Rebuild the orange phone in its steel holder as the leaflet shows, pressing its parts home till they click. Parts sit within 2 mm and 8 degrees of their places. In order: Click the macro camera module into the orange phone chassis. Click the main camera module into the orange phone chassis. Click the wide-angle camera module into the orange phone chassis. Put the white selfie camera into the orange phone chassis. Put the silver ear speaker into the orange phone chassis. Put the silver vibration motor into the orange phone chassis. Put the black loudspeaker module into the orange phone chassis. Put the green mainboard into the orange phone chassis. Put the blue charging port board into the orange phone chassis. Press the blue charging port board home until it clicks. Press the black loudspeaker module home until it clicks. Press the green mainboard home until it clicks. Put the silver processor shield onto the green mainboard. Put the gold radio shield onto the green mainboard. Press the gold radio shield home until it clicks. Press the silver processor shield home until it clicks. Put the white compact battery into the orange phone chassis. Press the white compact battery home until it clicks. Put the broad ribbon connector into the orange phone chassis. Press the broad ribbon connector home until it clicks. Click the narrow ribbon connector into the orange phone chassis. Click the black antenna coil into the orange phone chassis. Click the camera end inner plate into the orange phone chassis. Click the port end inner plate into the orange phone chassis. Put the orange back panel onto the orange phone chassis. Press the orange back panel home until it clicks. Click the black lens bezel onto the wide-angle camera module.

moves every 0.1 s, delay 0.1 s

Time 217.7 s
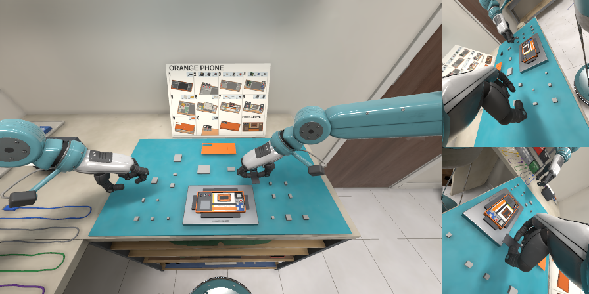C546 R524599314508599509400508501006t518531607i518560608m506544566e605522287 L439592304500600500409500457014t517473606i518433608m506457574e366535246 E500546

R478514469499500498500
R486518480
R493517490
R498509497500501500500
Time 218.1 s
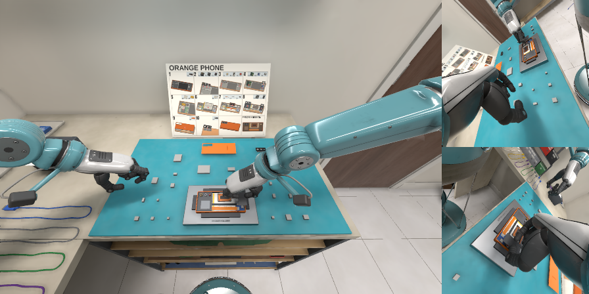C546 R515604301511599508401510501005t518532606i518560608m506544566e596518292 L439592304500600500409500457014t517473606i518433608m506457574e366535246 E500546

hold
R500500500500500500500
hold
hold
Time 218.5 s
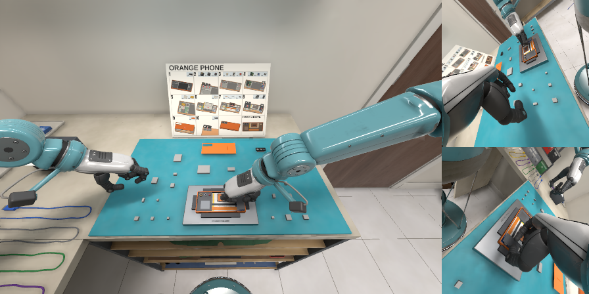C546 R514607300511599508401511502005t518532606i518560608m506544566e595520293 L439592304500600500409500457014t517473606i518433608m506457574e366535246 E500546

R500502501498499500500
R499504501497498500500
R499504500497498500500
hold
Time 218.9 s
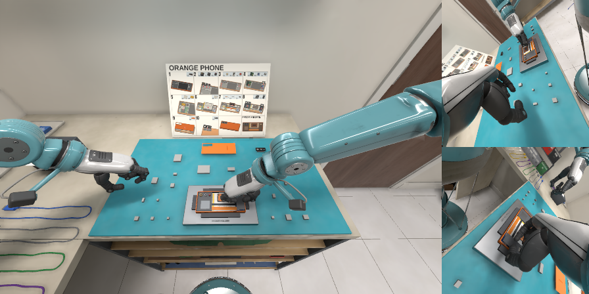C546 R514607300510599506401510500005t518532606i518560608m506544566e594520293 L439592304500600500409500457014t517473606i518433608m506457574e366535246 E500546

R500500500
hold
hold
Rt499500500i500499499m500500502
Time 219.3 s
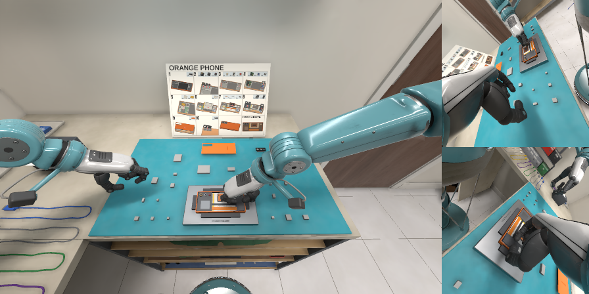C546 R514608300510599505401510499004t518533606i518559608m506544566e594520293 L439592304500600500409500457014t517473606i518433608m506457574e366535246 E500546

Rt499496501i499505500m500501503
Rt499494502i499508500m500499507
Rt500493502i499509500
Rt500495501
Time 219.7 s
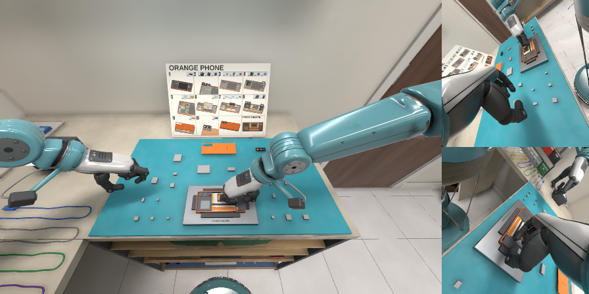C546 R514608300510599505401510499011t517528607i518564607m506544571e594520293 L439592304500600500409500457014t517473606i518433608m506457574e366535246 E500546

Rt500497499i499504500m500500502
Rt500498499i500501500
Ri500499500
hold
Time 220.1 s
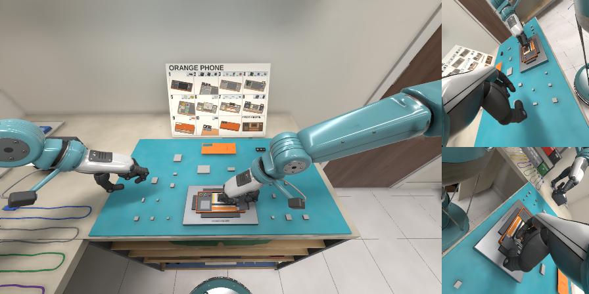C546 R514608300510599505401510499016t517524607i517569607m506543574e594520293 L439592304500600500409500457014t517473606i518433608m506457574e366535246 E500546

Rt500500499
hold
Rt500501500
Rt500501500i500500501
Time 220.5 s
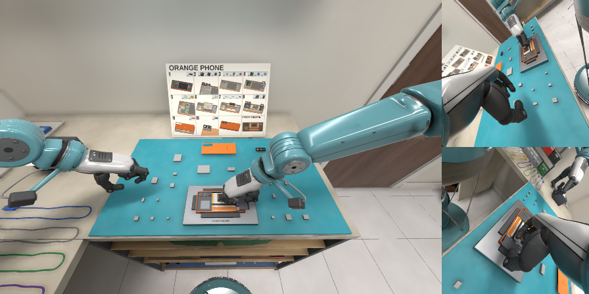C546 R514608300510599505401510499016t517524606i517568607m506543574e594520293 L439592304500600500409500457014t517473606i518433608m506457574e366535246 E500546

R500499500
R500495500t500501500
R500490500
R500488500
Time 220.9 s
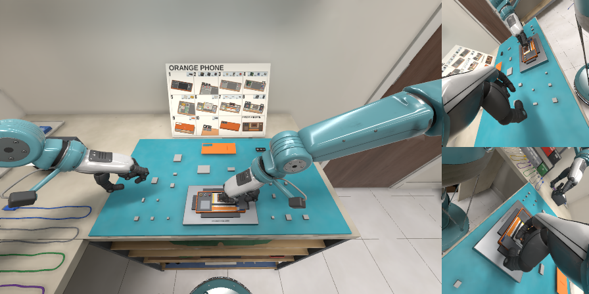C546 R514606300510599505401510499015t517526606i517568608m506543574e594520293 L439592304500600500409500457014t517473606i518433608m506457574e366535246 E500546

R500489500i500500499
R500493500t499500500
hold
hold
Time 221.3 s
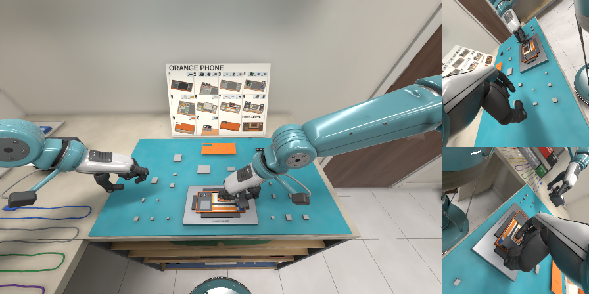C546 R514603300510599505401510499014t517526606i517568607m506543574e595518292 L439592304500600500409500457014t517473606i518433608m506457574e366535246 E500546

hold
R498502500t500497500i500502500
R497503500500500501500t500496500i500503500
R496503500500500502500t500494501i500504500
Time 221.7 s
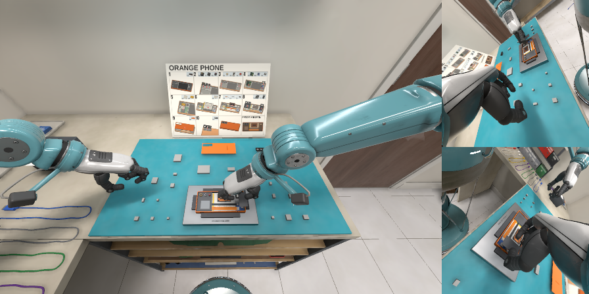C546 R513603300510599505401510499016t517525606i517569607m506543574e595518292 L439592304500600500409500457014t517473606i518433608m506457574e366535246 E500546

R496502500500501502500
R496502500500501502500t499494500i499504500
R496503500
R497503500500500502500t499494499i499504500
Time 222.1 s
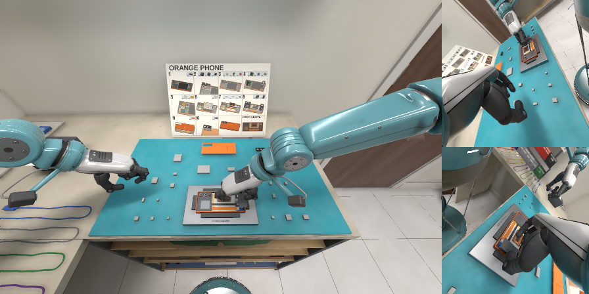C546 R511604300507600504400507500026t516518606i517574607m506543574e594520293 L439592304500600500409500457014t517473606i518433608m506457574e366535246 E500546

R496503499t500495500i500504500
R496502499500500502500t499494501i499504501
R496501499t499494501i499503502
R496500500500501502500t500494503i499504504
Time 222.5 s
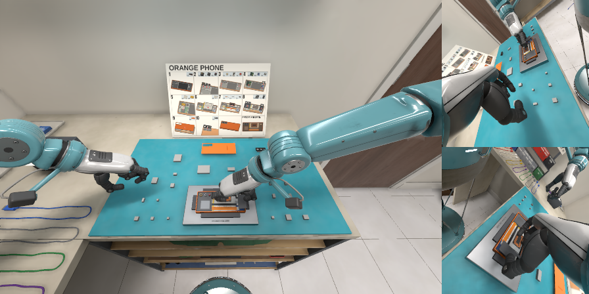C546 R510605300505600505400505500034t515512608i516578608m506543574e594521294 L439592304500600500409500457014t517473606i518433608m506457574e366535246 E500546

R496499499
Rt500497503
Rt499500502
hold
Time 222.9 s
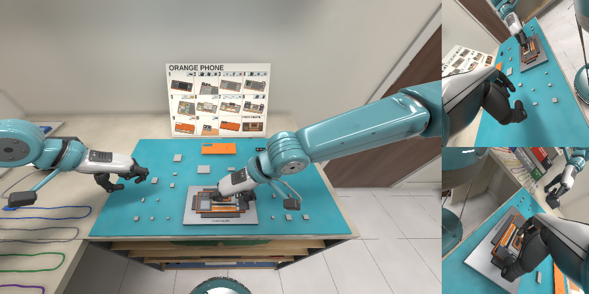C546 R509605299504600504400504501039t515508611i515581612m506543574e594521294 L439592304500600500409500457014t517473606i518433608m506457574e366535246 E500546

Rt500502500
Rt500503500
Rt500503499
Rt500503499
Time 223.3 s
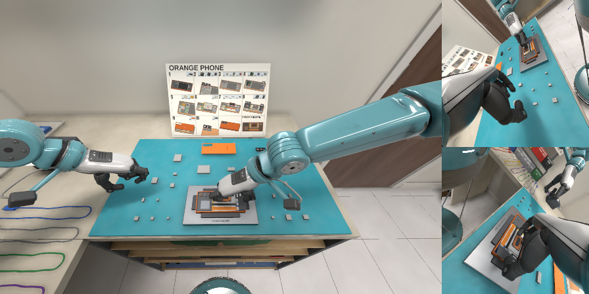C546 R509605299504600504400504501036t515511611i515581612m506543574e594521294 L439592304500600500409500457014t517473606i518433608m506457574e366535246 E500546

hold
Rt501502499
hold
hold
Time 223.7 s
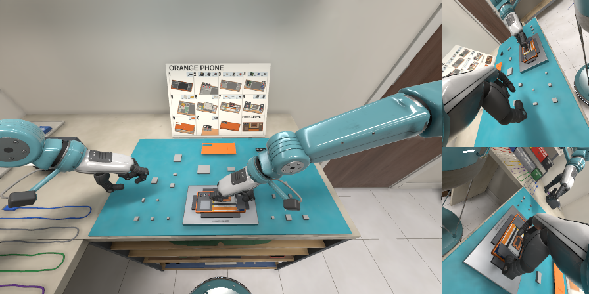C546 R509605299504600504400504501034t515513610i515581612m506543574e594521294 L439592304500600500409500457014t517473606i518433608m506457574e366535246 E500546

hold
R500502500503499501500
R499503500505499502500
R499503500505499502500t499500500
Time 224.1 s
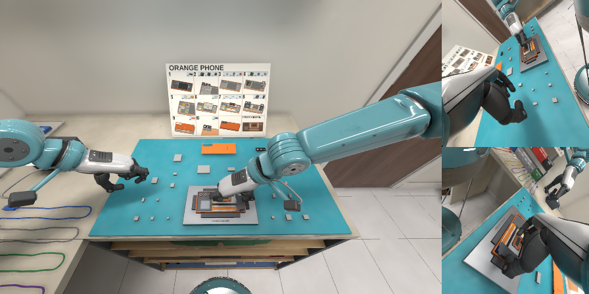C546 R509606300503600507400503500034t516514610i515581612m506543574e594521294 L439592304500600500409500457014t517473606i518433608m506457574e366535246 E500546

R499502500
R500502500
R500502500
R500502500t500499500
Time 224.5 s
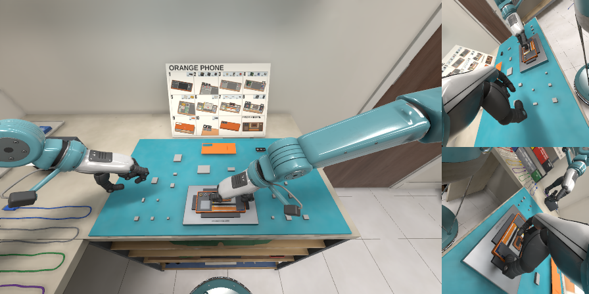C546 R508606300501599511400502499034t515513610i515581612m506543574e595524294 L439592304500600500409500457014t517473606i518433608m506457574e366535246 E500546

hold
R500500500501500500500
hold
hold
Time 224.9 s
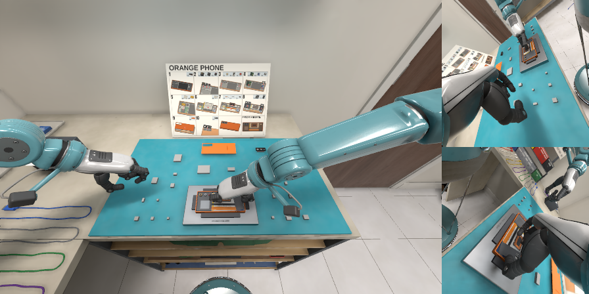C546 R508607300501599511400502499035t515513610i515581612m506543574e595524294 L439592304500600500409500457014t517473606i518433608m506457574e366535246 E500546

R500498500
R501497500
R504497502499500500500
R507498505e507497496
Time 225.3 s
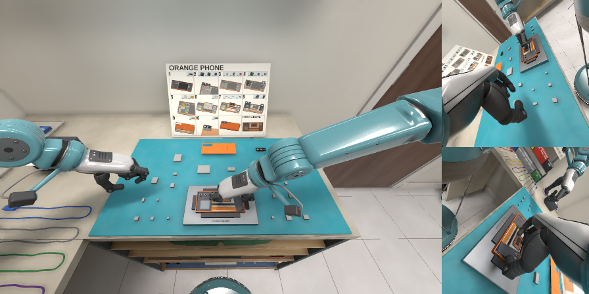C546 R509606300501599511400502499035t515513610i515581612m506543574e595523293 L439592304500600500409500457014t517473606i518433608m506457574e366535246 E500546

R510498508498500500500e509504495
R511500509498500500500
R512501510498500500500
R511500509498500500500
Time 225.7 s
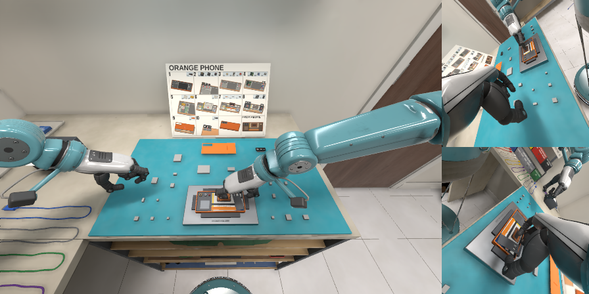C546 R513606303501600508400501499035t515513610i515581612m506543574e600524291 L439592304500600500409500457014t517473606i518433608m506457574e366535246 E500546

R507500506
hold
hold
hold
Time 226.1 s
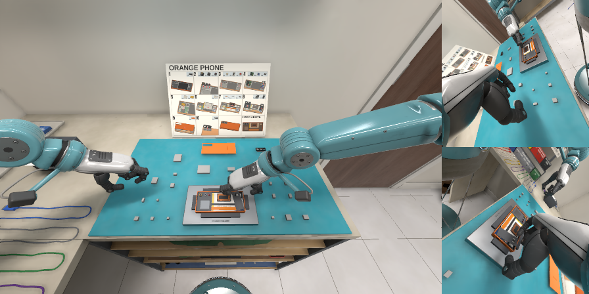C546 R515606305501600507400501499035t515513610i515581612m506543574e601524290 L439592304500600500409500457014t517473606i518433608m506457574e366535246 E500546

R500501500
R501502500499501499500
R501503500
R501503499
R501502499
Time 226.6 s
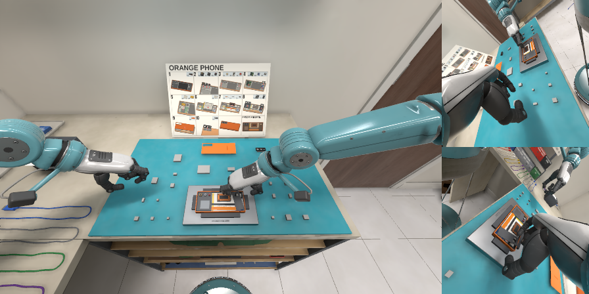C546 R516606305502600506400502500035t515513610i515581612m506543574e601525290 L439592304500600500409500457014t517473606i518433608m506457574e366535246 E500546

R502501500
R503501500
R503500500
R502500500
